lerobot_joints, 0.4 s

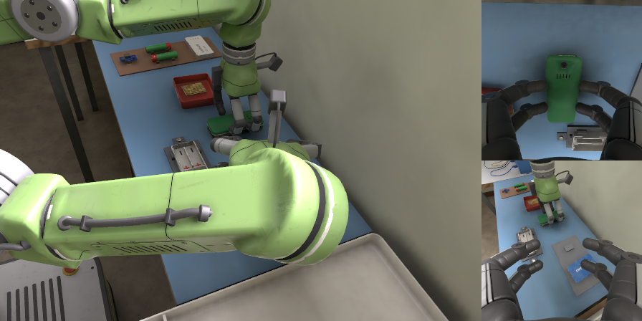R joints 33 -11 97 27 112 -139 67, 533 -252 140, 35 74 -57, 91 -42 0, 59, tips 19 -38 139, 18 38 139, -18 37 139, -18 -38 139. L joints -24 29 63 9 44 -126 158, 588 -31 16, 0 0 -100, -1 -100 0, 41, tips 18 30 131, 18 -27 130, -18 -28 130, -18 29 131. Torso joints 564. Base. Camera 332 -585 513, 32 63 -71, 92 -40 5
{"right_j1.pos": 33.4, "right_j2.pos": -11.5, "right_j3.pos": 96.6, "right_j4.pos": 26.6, "right_j5.pos": 112.3, "right_j6.pos": -139.3, "right_j7.pos": 67.0, "right_grip.pos": 47, "right_thumb_x.pos": 18.5, "right_thumb_y.pos": -37.8, "right_thumb_z.pos": 138.9, "right_index_x.pos": 18.4, "right_index_y.pos": 37.6, "right_index_z.pos": 138.8, "right_middle_x.pos": -18.4, "right_middle_y.pos": 37.4, "right_middle_z.pos": 138.5, "right_ring_x.pos": -18.4, "right_ring_y.pos": -37.8, "right_ring_z.pos": 138.8, "left_j1.pos": -24.2, "left_j2.pos": 28.7, "left_j3.pos": 63.3, "left_j4.pos": 9.3, "left_j5.pos": 44.5, "left_j6.pos": -126.1, "left_j7.pos": 158.3, "left_grip.pos": 33, "left_thumb_x.pos": 18.4, "left_thumb_y.pos": 30.1, "left_thumb_z.pos": 131.5, "left_index_x.pos": 18.4, "left_index_y.pos": -27.2, "left_index_z.pos": 129.9, "left_middle_x.pos": -18.4, "left_middle_y.pos": -27.8, "left_middle_z.pos": 130.1, "left_ring_x.pos": -18.4, "left_ring_y.pos": 28.7, "left_ring_z.pos": 130.8, "t1.pos": 564.0, "forward.pos": 0.0, "left.pos": 0.0, "turn_left.pos": 0.0}

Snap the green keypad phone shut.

{"right_j1.pos": 33.4, "right_j2.pos": -11.3, "right_j3.pos": 96.5, "right_j4.pos": 26.6, "right_j5.pos": 112.2, "right_j6.pos": -139.3, "right_j7.pos": 66.9, "right_grip.pos": 47, "right_thumb_x.pos": 18.5, "right_thumb_y.pos": -38.0, "right_thumb_z.pos": 139.0, "right_index_x.pos": 18.4, "right_index_y.pos": 37.6, "right_index_z.pos": 138.9, "right_middle_x.pos": -18.4, "right_middle_y.pos": 37.7, "right_middle_z.pos": 138.6, "right_ring_x.pos": -18.4, "right_ring_y.pos": -37.6, "right_ring_z.pos": 138.9, "left_j1.pos": -23.8, "left_j2.pos": 28.0, "left_j3.pos": 62.3, "left_j4.pos": 10.0, "left_j5.pos": 44.1, "left_j6.pos": -124.0, "left_j7.pos": 157.7, "left_grip.pos": 21, "left_thumb_x.pos": 18.4, "left_thumb_y.pos": 28.6, "left_thumb_z.pos": 130.6, "left_index_x.pos": 18.4, "left_index_y.pos": -22.5, "left_index_z.pos": 128.1, "left_middle_x.pos": -18.4, "left_middle_y.pos": -22.0, "left_middle_z.pos": 128.3, "left_ring_x.pos": -18.4, "left_ring_y.pos": 21.5, "left_ring_z.pos": 128.5, "t1.pos": 564.0, "forward.pos": 0.0, "left.pos": 0.0, "turn_left.pos": 0.0}
